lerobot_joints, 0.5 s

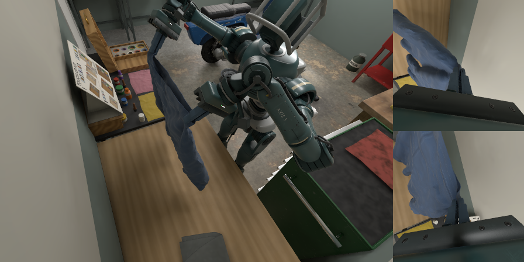R joints 116 36 -73 93 -90 80 -35, 528 -88 1407, 63 37 -68, 74 -1 68, 4. L joints 112 52 -65 92 88 -92 -53, 529 259 1404, 65 -20 -73, 75 -1 67, 3. Torso joints 499. Base. Camera 673 569 1818, -29 -52 -80, -91 40 7
{"right_j1.pos": 116.1, "right_j2.pos": 36.1, "right_j3.pos": -72.9, "right_j4.pos": 93.3, "right_j5.pos": -90.4, "right_j6.pos": 80.0, "right_j7.pos": -35.3, "right_grip.pos": 4, "left_j1.pos": 111.9, "left_j2.pos": 52.1, "left_j3.pos": -65.3, "left_j4.pos": 92.4, "left_j5.pos": 87.6, "left_j6.pos": -92.1, "left_j7.pos": -52.7, "left_grip.pos": 3, "t1.pos": 499.0, "forward.pos": 0.0, "left.pos": 0.0, "turn_left.pos": 0.0}

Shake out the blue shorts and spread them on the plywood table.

{"right_j1.pos": 121.2, "right_j2.pos": 27.0, "right_j3.pos": -71.4, "right_j4.pos": 72.3, "right_j5.pos": -88.1, "right_j6.pos": 84.6, "right_j7.pos": -46.3, "right_grip.pos": 6, "left_j1.pos": 119.4, "left_j2.pos": 40.9, "left_j3.pos": -66.1, "left_j4.pos": 71.3, "left_j5.pos": 86.4, "left_j6.pos": -96.3, "left_j7.pos": -61.7, "left_grip.pos": 5, "t1.pos": 498.6, "forward.pos": 0.0, "left.pos": 0.0, "turn_left.pos": 0.0}
